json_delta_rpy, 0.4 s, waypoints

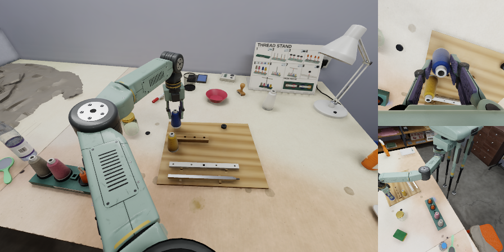R 858 -41 859, 0 0 -100, 10 -100 0, 40. Base. Camera 238 -13 1347, 73 -11 -67, -15 -99 0

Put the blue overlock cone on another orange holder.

{"arm": {"position": {"x": -59.7, "y": 136.2, "z": 39.3}, "rotation": {"roll": -0.2, "pitch": 0.3, "yaw": 0.0}, "grip": 0.25}}
